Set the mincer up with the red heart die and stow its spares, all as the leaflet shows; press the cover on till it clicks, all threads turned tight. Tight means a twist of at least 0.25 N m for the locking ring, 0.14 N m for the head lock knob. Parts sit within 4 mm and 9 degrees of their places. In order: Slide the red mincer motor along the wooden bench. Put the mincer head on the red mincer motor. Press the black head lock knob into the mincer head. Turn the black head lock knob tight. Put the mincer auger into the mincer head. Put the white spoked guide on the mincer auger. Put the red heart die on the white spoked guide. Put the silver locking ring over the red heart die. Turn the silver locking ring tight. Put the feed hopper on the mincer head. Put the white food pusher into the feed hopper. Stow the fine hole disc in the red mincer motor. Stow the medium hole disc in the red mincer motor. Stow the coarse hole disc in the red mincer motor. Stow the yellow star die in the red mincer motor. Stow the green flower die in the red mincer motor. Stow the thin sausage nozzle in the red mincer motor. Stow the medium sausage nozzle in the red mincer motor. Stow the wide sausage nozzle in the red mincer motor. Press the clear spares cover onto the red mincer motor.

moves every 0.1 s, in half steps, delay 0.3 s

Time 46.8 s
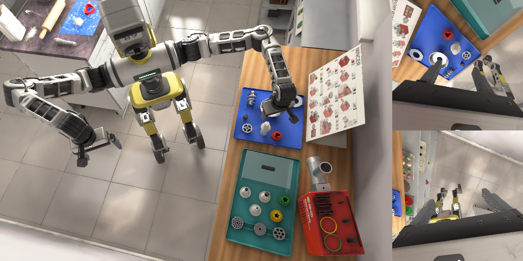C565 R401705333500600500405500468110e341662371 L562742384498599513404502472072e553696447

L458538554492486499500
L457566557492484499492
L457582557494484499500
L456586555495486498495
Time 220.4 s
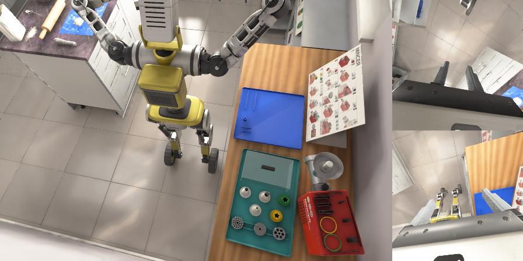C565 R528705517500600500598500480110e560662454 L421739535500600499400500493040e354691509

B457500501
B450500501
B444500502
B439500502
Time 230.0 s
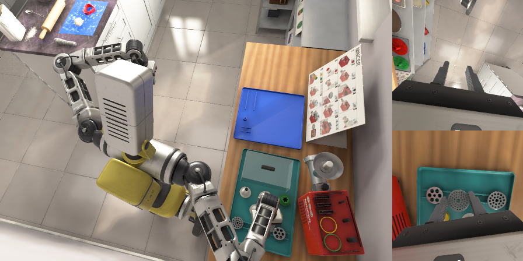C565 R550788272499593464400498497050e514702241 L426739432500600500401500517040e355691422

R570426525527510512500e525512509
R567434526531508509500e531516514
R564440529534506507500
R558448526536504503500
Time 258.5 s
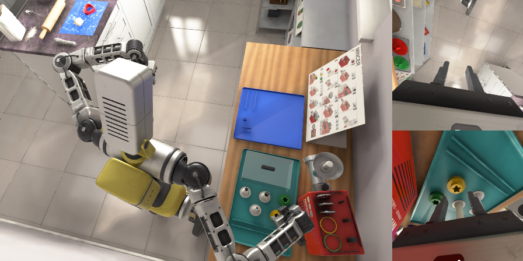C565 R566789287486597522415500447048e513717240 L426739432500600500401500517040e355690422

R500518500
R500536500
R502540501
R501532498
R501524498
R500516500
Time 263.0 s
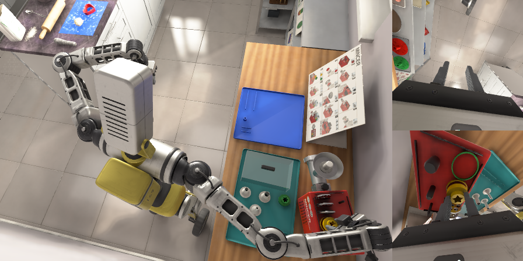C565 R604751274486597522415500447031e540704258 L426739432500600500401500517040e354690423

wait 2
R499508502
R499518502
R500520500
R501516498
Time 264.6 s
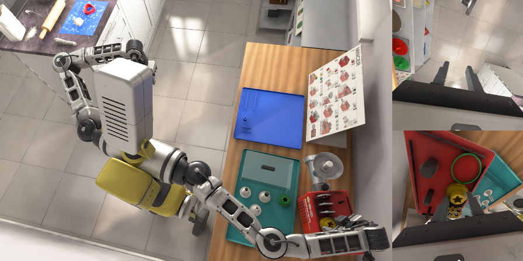C565 R604755274486597522415500447043e539705258 L426739432500600500401500517040e354690423

R499468502
R495436506498502499500e498492499
R481422522491506496500e486478487
R466426542482510492500e467452476
R450450559474514489500e461444474
R440478570470516489500e464464477
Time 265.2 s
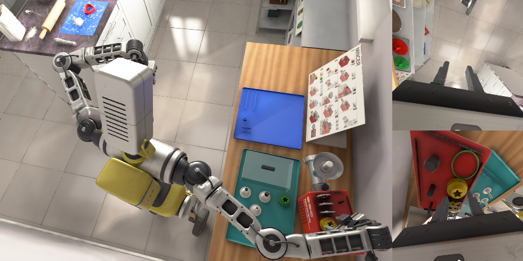C565 R604748275487597522415500447043e539704258 L426739432500600500401500517040e355690423

R439502573471516487500
R442522571471516487505
R446550561474514489500
R455574552478512490500
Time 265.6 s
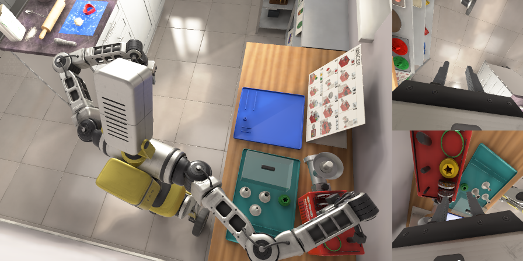C565 R595737284495600508411499454043e532694253 L426739432500600500401500517040e355690422

R465592539484510493500
R474600530487508494500
R482604520491506496500
R487606514495504498500e529520524
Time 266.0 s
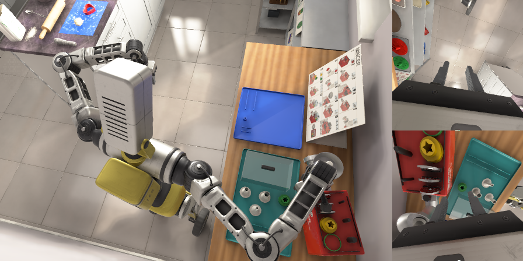C565 R582747300505599485406499466048e532691254 L426739432500600500401500517040e355690423

R491606509496502498500e529524524
R495600506e527522523
R497578501
R498552499
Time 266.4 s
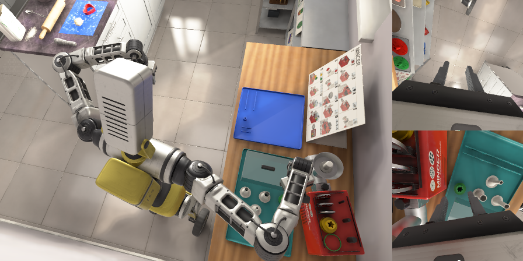C565 R578767304507597477405500470048e539694259 L426739432500600500401500517040e354690422

R500526500
R500510500
hold
R500500500
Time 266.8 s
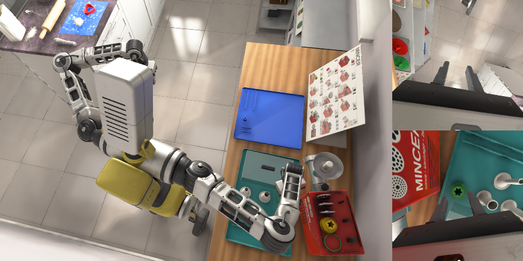C565 R577787305507597476404500470048e544697264 L426739432500600500401500517040e355690422

hold
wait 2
R502518496
R503536493
R501540492
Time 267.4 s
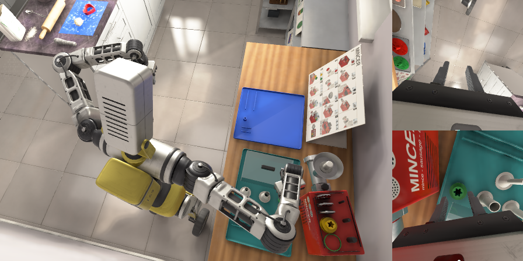C565 R577788305507597476405500470048e544698264 L426739432500600500401500517040e355690422

R501534494
R500526496
R501518498
hold
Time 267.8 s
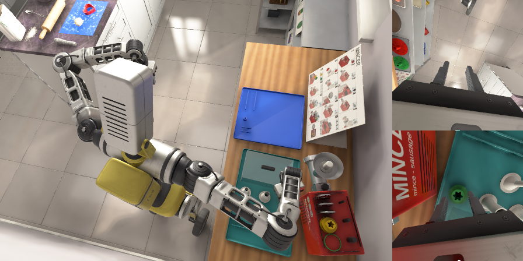C565 R577795304507597476404500470048e545699266 L426739432500600500401500517040e355690422

hold
R500500500500500500460
R500500500498500499460
R500500500500500500460
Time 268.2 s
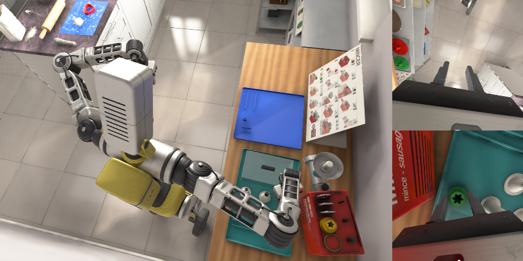C565 R578798304507597476405500470048e547700267 L426739432500600500401500517040e355690422

R500500500500500500490
R500500500500500500490
R500500500500500500490
hold
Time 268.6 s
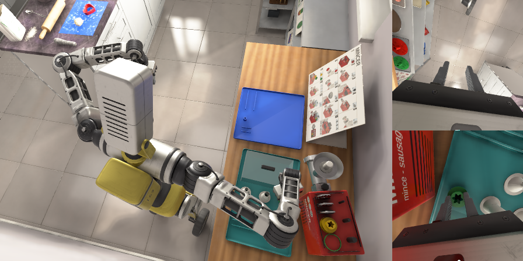C565 R578798304507597476405500470029e547700267 L426739432500600500401500517040e355690422

R500500500
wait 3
R500472500
R500444500
R501418498
R501404498e469478466
R502396495e468484468
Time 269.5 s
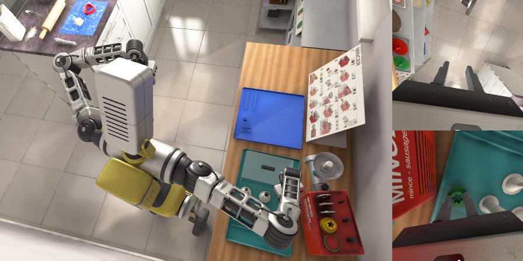C565 R578796304507597475405500470029e546699267 L426739432500600500401500517040e355690422

R503394493
R507394490
R508394488
R510396483
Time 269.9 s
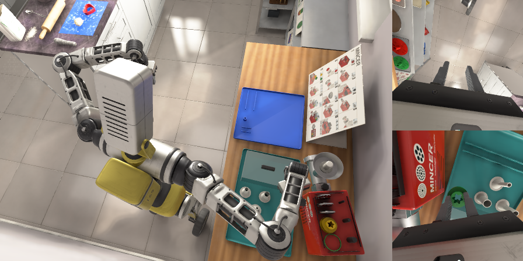C565 R578774303508597476405500470029e539694260 L426739432500600500401500517040e355690423

R514396478e482494486
R520400470e486490492
R525408459e482470496
R536436439e480468496
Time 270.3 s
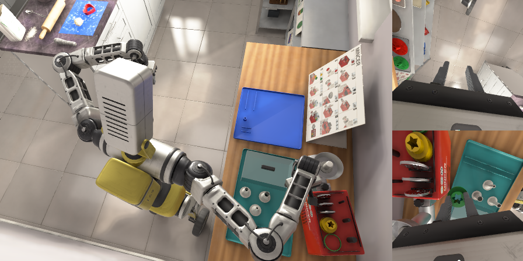C565 R579753300508597476405500470029e534690255 L426739432500600500401500517040e355690423

R548464423
R555488411
R558502410
R554518413
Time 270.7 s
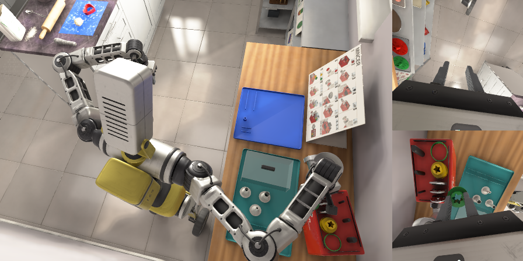C565 R586734289507597476404500470029e530686254 L426739432500600500401500517040e355690423

R549536419
R544558432
R535572446e513530499
R522564466
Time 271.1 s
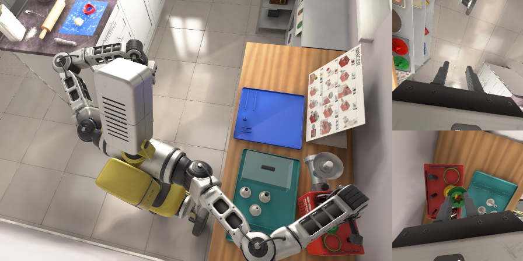C565 R597734272507597476404499471029e528686253 L426739432500600500401500517040e354690422

R512548483
R505526494
R503510499
hold
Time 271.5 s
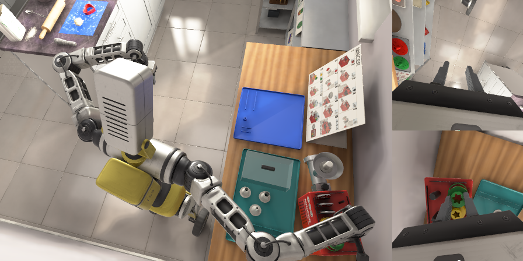C565 R604749259507597475404500470029e531690253 L426739432500600500401500517040e354690422

hold
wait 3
R499510502
R499520502498500499500
R500520500
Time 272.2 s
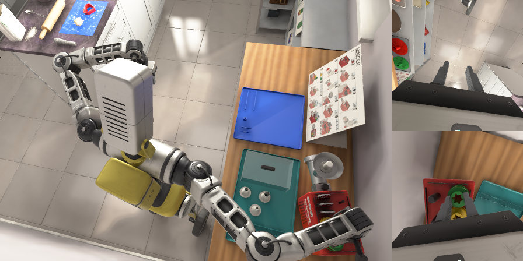C565 R605751259507597475404500470029e531691253 L426739432500600500401500517040e354690423

R500514500
R500508500
hold
hold
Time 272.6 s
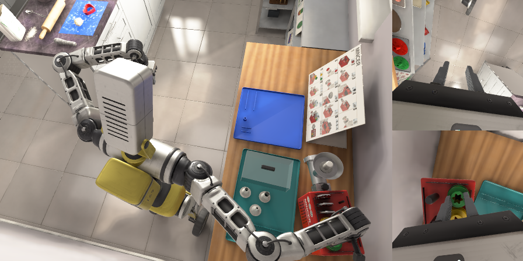C565 R605754259508596475405500470029e532692253 L426739432500600500401500517040e355690423

R500502500500500500512
hold
hold
hold
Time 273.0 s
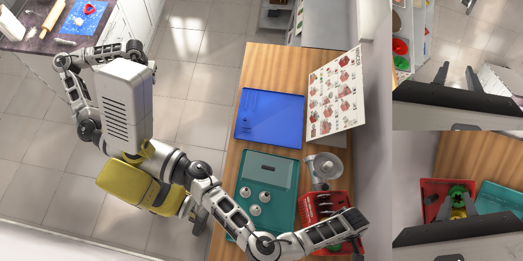C565 R605755259508596475404500470029e532692253 L426739432500600500401500517040e355690423

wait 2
R495468502500502500500
R483444510500506500500
R452460529500518500500
R422494548500530500496e465486480
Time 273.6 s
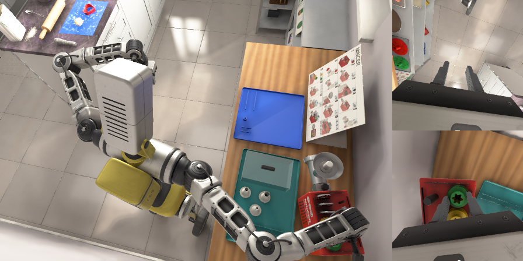C565 R605755259508596475404500470041e532692253 L426739432500600500401500517040e354690423

R409520558502536501500e465490480
R407534557502536501500e471494482
R408542555501536503500e479494488
R410548554501534503500e486500492
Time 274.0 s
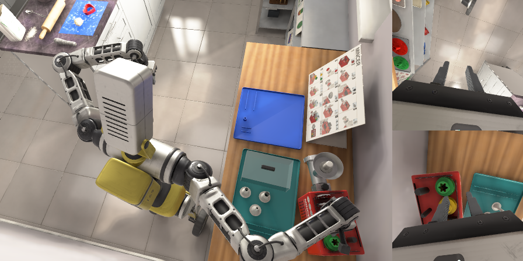C565 R595748265505596474402500483041e526688250 L426739432500600500401500517040e355690423

R410552554502534501500e493502497
R413556553502534501496e497504497
R414558549502532501500e505506502
R419560549502530501500e513508506
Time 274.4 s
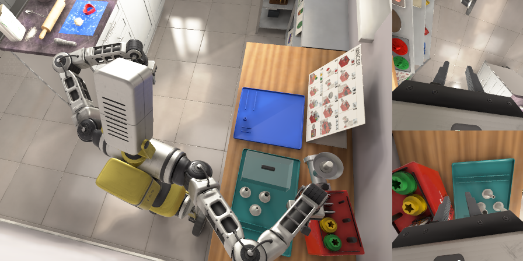C565 R573758278497596474401500512037e521687248 L426739432500600500401500517040e355690423

R422564546500530500500e523510512
R429566541502528501500e527514514
R449556526502520501500e523514512
R470542513502510501500
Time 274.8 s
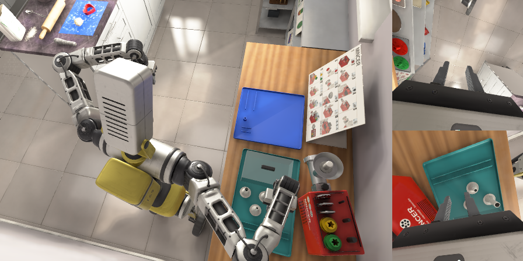C565 R555771289491597476406500535033e522688248 L426739432500600500401500517040e355690423

R485526504500504500500
R495510502500502500500
hold
hold
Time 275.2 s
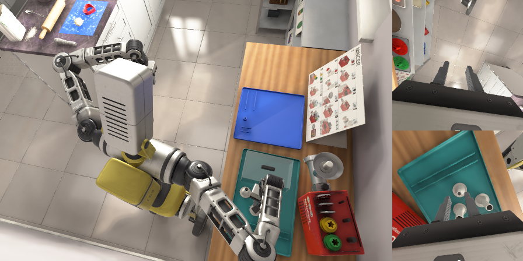C565 R545781294488597477411500546033e527690250 L426739432500600500401500517040e355690422

hold
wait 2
R497522497
R496542494
R496546494
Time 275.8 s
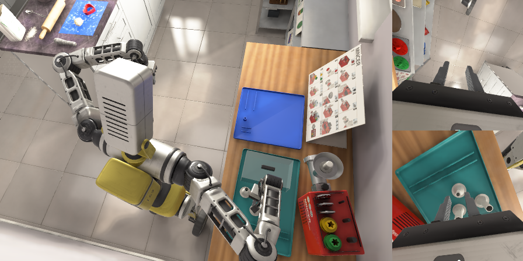C565 R545782294488597477412500547033e528690251 L426739432500600500401500517040e355690422

R497538497
R497528497
R497518497
R499510497
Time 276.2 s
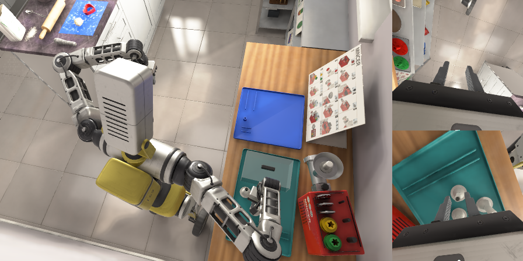C565 R544790293488597477412500547033e531692253 L426739432500600500401500517040e355690422

hold
hold
R500498500500500500467
hold
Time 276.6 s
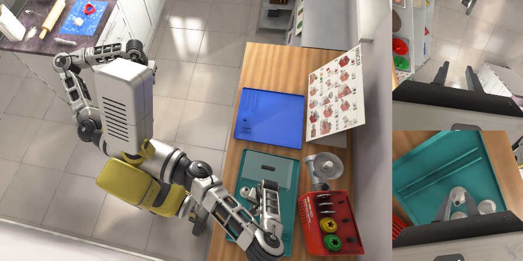C565 R544794293488597477412500547033e533693254 L426739432500600500401500517040e355690422

R500500500
hold
hold
hold
